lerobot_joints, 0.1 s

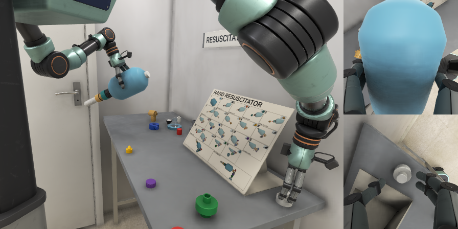R joints -14 52 70 67 -60 161, 333 -570 49, 11 11 -99, -99 5 -10, 62, tips 0 -40 145, 12 39 146, -12 39 146. L joints 25 3 94 27 -104 22, 572 158 270, 20 -40 -89, -96 -24 -11, 117, tips 0 67 146, 12 -67 147, -12 -67 147. Torso joints 937. Base. Camera -306 -484 396, 88 40 -25, 42 -91 4
{"right_j1.pos": -14.5, "right_j2.pos": 51.6, "right_j3.pos": 70.0, "right_j4.pos": 66.9, "right_j5.pos": -60.0, "right_j6.pos": 160.9, "right_grip.pos": 49, "right_thumb_x.pos": 0.0, "right_thumb_y.pos": -39.9, "right_thumb_z.pos": 145.2, "right_index_x.pos": 11.5, "right_index_y.pos": 38.9, "right_index_z.pos": 146.5, "right_middle_x.pos": -11.5, "right_middle_y.pos": 38.9, "right_middle_z.pos": 146.5, "left_j1.pos": 24.5, "left_j2.pos": 2.7, "left_j3.pos": 93.8, "left_j4.pos": 27.2, "left_j5.pos": -104.1, "left_j6.pos": 21.6, "left_grip.pos": 93, "left_thumb_x.pos": 0.0, "left_thumb_y.pos": 66.8, "left_thumb_z.pos": 146.2, "left_index_x.pos": 11.5, "left_index_y.pos": -67.2, "left_index_z.pos": 146.8, "left_middle_x.pos": -11.5, "left_middle_y.pos": -67.4, "left_middle_z.pos": 147.0, "t1.pos": 936.7, "forward.pos": 0.0, "left.pos": 0.0, "turn_left.pos": 0.0}

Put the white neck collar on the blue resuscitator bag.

{"right_j1.pos": -11.7, "right_j2.pos": 48.5, "right_j3.pos": 65.9, "right_j4.pos": 64.7, "right_j5.pos": -59.7, "right_j6.pos": 158.0, "right_grip.pos": 49, "right_thumb_x.pos": 0.0, "right_thumb_y.pos": -39.9, "right_thumb_z.pos": 145.2, "right_index_x.pos": 11.5, "right_index_y.pos": 39.6, "right_index_z.pos": 146.5, "right_middle_x.pos": -11.5, "right_middle_y.pos": 38.8, "right_middle_z.pos": 146.5, "left_j1.pos": 24.6, "left_j2.pos": 2.6, "left_j3.pos": 93.9, "left_j4.pos": 26.9, "left_j5.pos": -104.4, "left_j6.pos": 21.6, "left_grip.pos": 81, "left_thumb_x.pos": 0.0, "left_thumb_y.pos": 17.9, "left_thumb_z.pos": 146.2, "left_index_x.pos": 11.5, "left_index_y.pos": -25.1, "left_index_z.pos": 148.9, "left_middle_x.pos": -11.5, "left_middle_y.pos": -25.6, "left_middle_z.pos": 149.3, "t1.pos": 936.8, "forward.pos": 0.1, "left.pos": 0.0, "turn_left.pos": 0.0}
